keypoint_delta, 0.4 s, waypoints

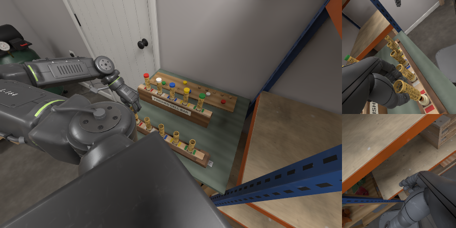R 367 490 -212, -63 48 61, 74 61 28, 81, tips 13 -10 103, 18 89 104, 3 90 105, -11 90 102, -24 88 86. L -173 455 373, 0 100 0, -90 0 43, 18, tips 13 -25 105, 20 -56 105, 5 -55 105, -8 -36 47, -18 -35 43. Base. Head 53 53. Camera 595, 0 80 61, 100 0 0

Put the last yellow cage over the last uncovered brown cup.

R500500500501500500501500500 L498526503514500493488500506t500492497i499503499m500504499r500500500l500500500 B500501500 E499500
